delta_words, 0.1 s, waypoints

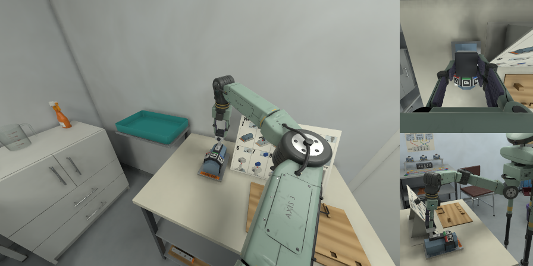R 110 365 603, 5 99 15, 92 1 -39, 43. Base. Camera 1360, 0 53 85, 100 0 0

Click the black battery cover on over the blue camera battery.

R up 3 near 1 tipaway 0 close 9 B500500500
